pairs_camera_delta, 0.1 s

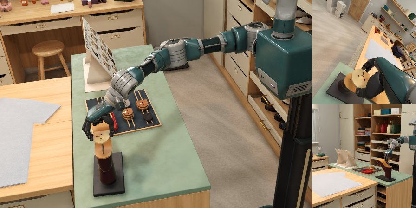R -198 112 1445, 6 84 55, -99 11 -6, 54, tips 15 11 124, 24 80 126, 6 80 125, -10 43 56, -22 42 51. Base. Camera 1129, -6 -83 -56

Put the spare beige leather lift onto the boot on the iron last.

position x=+0 y=+3 z=+1 rotation rx=-0.1 ry=-0.4 rz=-0.3 grip=-15 thumb thumb_x=+1 thumb_y=+21 thumb_z=-3 index index_x=-1 index_y=-11 index_z=-1 middle middle_x=+0 middle_y=-10 middle_z=-2 ring ring_x=+0 ring_y=+0 ring_z=+0 little little_x=+0 little_y=+0 little_z=+0 | base forward=+0 left=+0 turn_left=+0.0
